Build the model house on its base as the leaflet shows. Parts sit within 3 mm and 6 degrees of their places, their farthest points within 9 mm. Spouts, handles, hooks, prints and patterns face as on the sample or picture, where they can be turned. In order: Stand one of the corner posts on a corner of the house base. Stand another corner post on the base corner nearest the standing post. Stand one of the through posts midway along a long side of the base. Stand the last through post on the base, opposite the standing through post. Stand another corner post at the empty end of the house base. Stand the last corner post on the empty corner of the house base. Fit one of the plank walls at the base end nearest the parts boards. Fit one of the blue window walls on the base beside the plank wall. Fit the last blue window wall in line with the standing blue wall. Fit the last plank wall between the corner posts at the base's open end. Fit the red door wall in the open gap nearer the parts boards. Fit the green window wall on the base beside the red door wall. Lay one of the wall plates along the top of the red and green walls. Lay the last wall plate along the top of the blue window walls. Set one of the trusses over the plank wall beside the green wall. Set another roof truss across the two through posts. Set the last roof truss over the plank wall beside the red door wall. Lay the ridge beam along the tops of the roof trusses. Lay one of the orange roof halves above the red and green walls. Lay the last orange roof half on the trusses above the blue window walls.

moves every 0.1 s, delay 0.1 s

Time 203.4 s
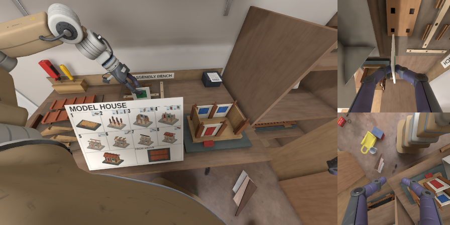C549 R600566261500600499410500543034t500475646i500525647e626494213 L470587355549587508484500599000t500508645i500494646e394527314 E525550

L500499499
hold
L500499499
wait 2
B502498498
B509492492
B519484485
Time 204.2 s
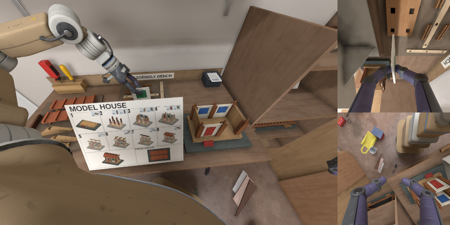C549 R600565261500600499410500543034t500475646i500525647e626494213 L470587355549587508484500599000t500508645i500494646e394527314 E525550

B527476478
B534470471
B538466467
B539465467
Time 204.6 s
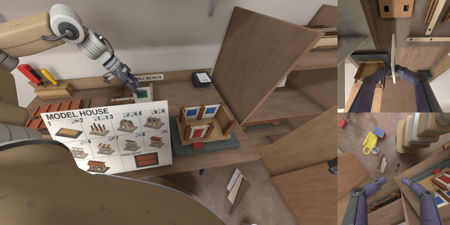C549 R601566261500600499410500543034t500475646i500525647e627494213 L471587355549587508484500599000t500508645i500494646e395527315 E525550

B538467468
B534470471
B526477478
B518485485
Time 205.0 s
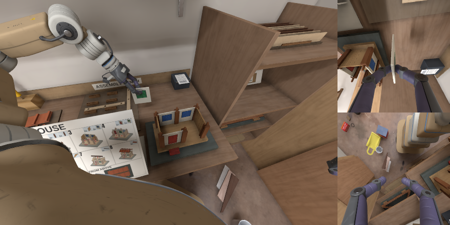C550 R600566261499600499410500543034t500475646i500525647e625494213 L470587355549587508484500599000t500508645i500494646e393527314 E525550

B509493492
hold
hold
hold
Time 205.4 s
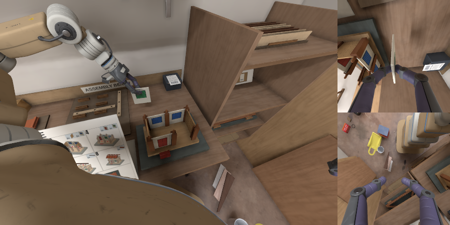C550 R600566260499600500410500543034t500475646i500525647e625493212 L469587354549587508484500599000t500508645i500494646e392527313 E525550

hold
hold
hold
hold
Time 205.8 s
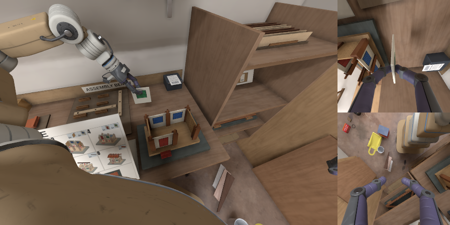C549 R600566261499600499410500543034t500475646i500525647e626494213 L470587355549587508484500599000t500508645i500494646e394527314 E525550

hold
hold
hold
L508492492
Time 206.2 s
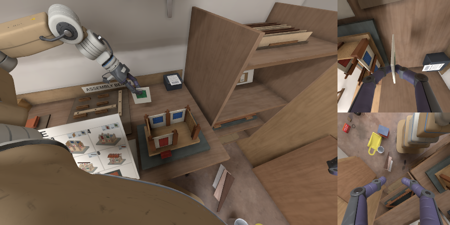C549 R600566261500600499410500543034t500475646i500525647e626494213 L470587355549587508484500599000t500508645i500494646e394527314 E525550

L517485485500499500500
L526478478500498500500
L532474473499498500500
L536472470499498500500
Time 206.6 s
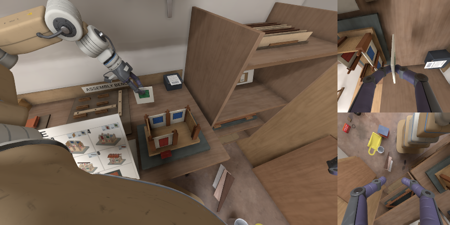C549 R600566261500600499410500543034t500475646i500525647e626494213 L476582350549587509482500598000t500508645i500494646e396525315 E525550

L536474469499498500500
L536476468499498499500e524479509
L536478467e528477508
L538483465498499499500e533478509
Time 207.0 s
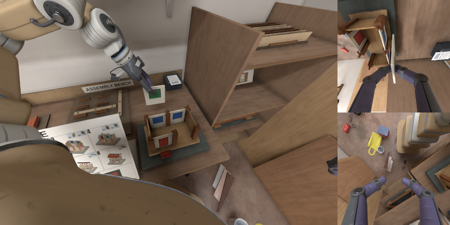C549 R600566261500600499410500543034t500475646i500525647e625494213 L491571337548587510479501598000t500508645i500494646e405517320 E525550

L538490465498498499500
L539498464499498499500
L538505465499498499500
L535509467499498499500
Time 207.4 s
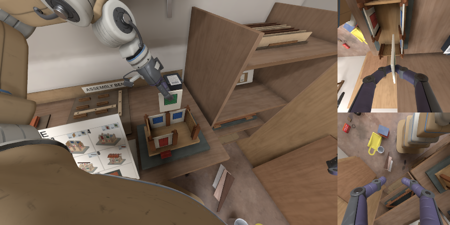C549 R600566261500600499410500543034t500475646i500525647e625494213 L507567323549587510476502597000t500508645i500494646e420508324 E525550

L531510470499498499500
L521510478
L512508486
L504505493
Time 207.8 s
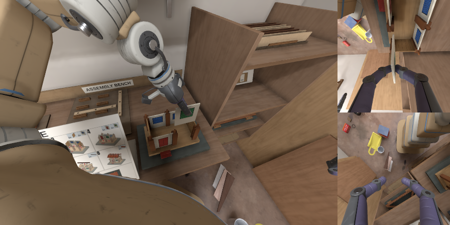C549 R600566261499600499410500543034t500475646i500525647e625494213 L520572311549587510474503596000t500508645i500494646e438506326 E525550

hold
hold
hold
hold
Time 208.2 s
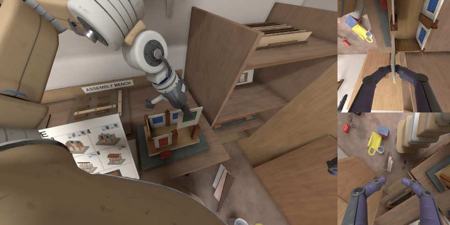C549 R600566261499600499410500543034t500475646i500525647e625494213 L522573310549587510474504596000t500508645i500494646e440506326 E525550

hold
L498499500
hold
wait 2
L499504499
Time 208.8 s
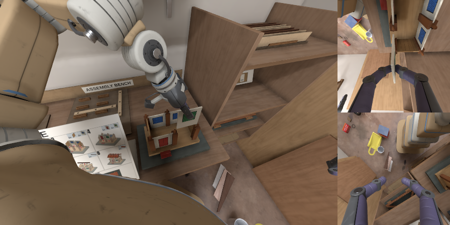C549 R600566261499600499410500543034t500475646i500525647e625494213 L522573310549587510474504596000t500508645i500494646e440506326 E525550

L499510499501501500500e502504502
L499513499
L499512499
L499512499
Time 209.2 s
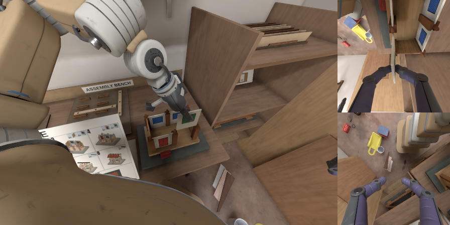C549 R600566261499600499410500543034t500475646i500525647e625494213 L522577310549587510475503597000t500508645i500494646e441507327 E525550

L499511499500500500500
L498506499
hold
hold
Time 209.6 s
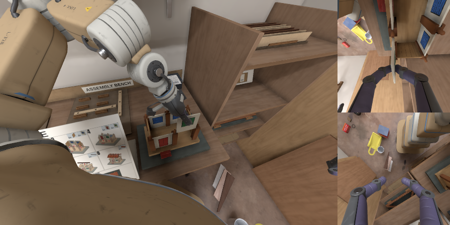C549 R600566261499600499410500543034t500475646i500525647e625494213 L522582310549587510475503597000t500508645i500494646e442511328 E525550

hold
L499508499
L500519499
L500525499
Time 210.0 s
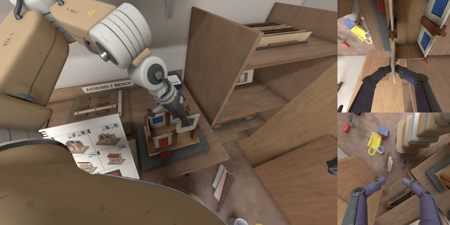C549 R600566261499600499410500543034t500475646i500525647e625494213 L522585310549587510475503597000t500508645i500494646e442512328 E525550

L499527500
L499527499
L499528499
L499525499
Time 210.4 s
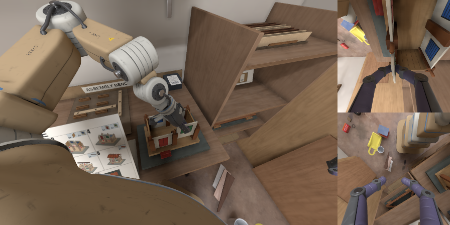C549 R600566261499600499410500543034t500475646i500525647e625494213 L522597310549587510475503597000t500508645i500494646e444520331 E525550

L499521499e504516502
L499515499
L499509499
L499503499
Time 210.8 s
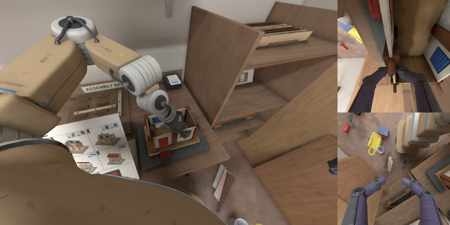C549 R600565261499600499410500543034t500475646i500525647e625493213 L522605310549587510475503597000t500508645i500494646e446527332 E525550

hold
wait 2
L499500499t500487493i500521489
L499499499t500501500i500501500
Lt500502500i500498500
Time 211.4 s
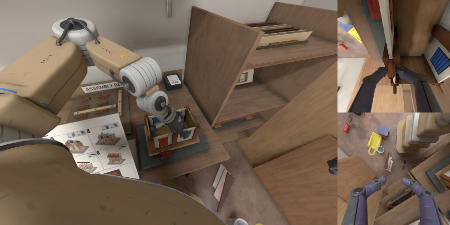C549 R600565261499600499410500543034t500475646i500525647e625493213 L522605310549586510475503597000t500508645i500493646e446528332 E525550

L499497499t500503500i500496500
L499489499t500510500i500488500
L499480499t500516500i500483499
L498475500t500511501i500488500
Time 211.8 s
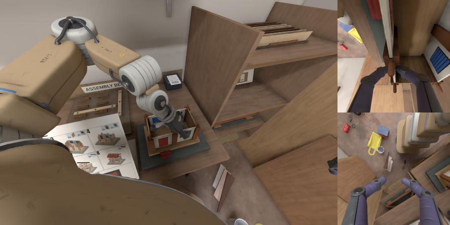C549 R600565261499600499410500543034t500475646i500525647e625493213 L522603310549587510475503597008t500513645i500488646e446526332 E525550

L497475504500499500500
L493477515500494501500
L488480527499489502500
L484485537499485503500
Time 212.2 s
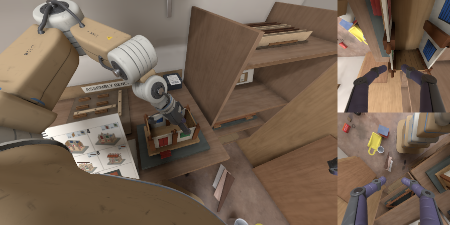C549 R600565261499600499410500543034t500475646i500525647e625493213 L521594313548587512471503596031t500525646i500477646e443519331 E525550

L480490544499482504500
L478496545499482504500e484496498
L475500544499482503500e484498498
L473505542499482503500
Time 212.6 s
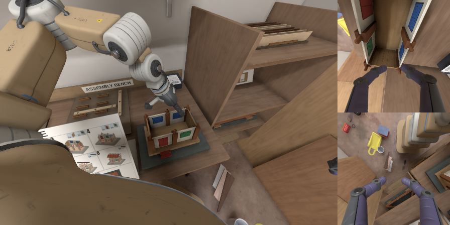C549 R600565261499600499410500543034t500475646i500525647e625493213 L513590331540589520449503586031t500525646i500477646e435516330 E525550

L470509540499481503500
L469513538499481503500
L468514536499482503500
L467516534499482503500
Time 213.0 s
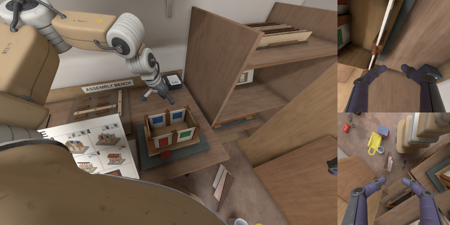C549 R600566261499600499410500543034t500475646i500525647e625494213 L501594348530591528428502570031t500525646i500477646e428519329 E525550

L470516529499484502500
L476513522499487502500
L482509516499490501500
L491504508
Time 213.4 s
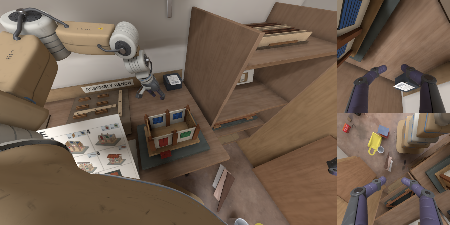C549 R600566261499600499410500543034t500475646i500525647e625494213 L488601361520593531414501551031t500525646i500477646e424524329 E525550

hold
hold
hold
hold
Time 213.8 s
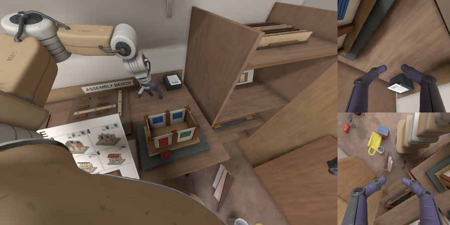C549 R600566261499600499410500543034t500475646i500525647e625494213 L486602364518593531412501547031t500525646i500477646e423525329 E525550

hold
L501498498
hold
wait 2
B501500505
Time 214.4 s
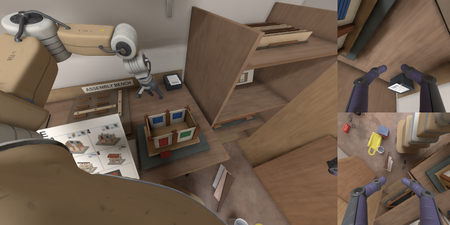C549 R600566261499600499410500543034t500475646i500525647e625494213 L486602363518593531412501547031t500525646i500477646e423524330 E525550

B504502519
B507504537
B509505549
B510505553
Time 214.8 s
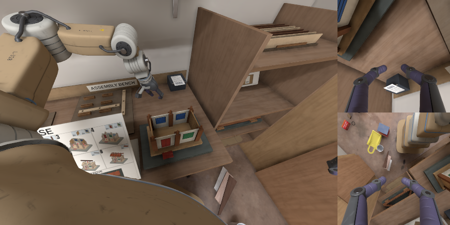C549 R600566261499600500410500543034t500475646i500525647e625494214 L486602364518593531412501547031t500525646i500477646e423525330 E525550

B508505544
B505503530
hold
hold
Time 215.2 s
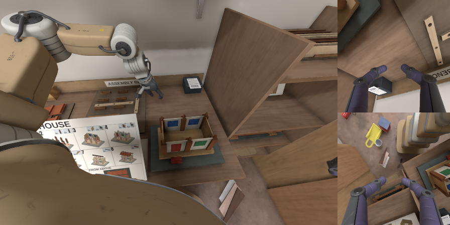C550 R600566260500600499410500543034t500475646i500525647e626493212 L486603363518593531412502547031t500525646i500477646e424524329 E525550

hold
hold
hold
hold
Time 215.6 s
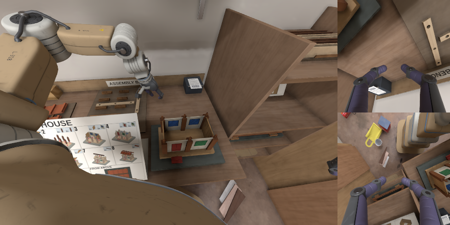C549 R600566261499600499410500543034t500475646i500525647e625494213 L486602363518593531412501547031t500525646i500477646e423524330 E525550

hold
hold
L493502504500496500500
L485507510499492501500
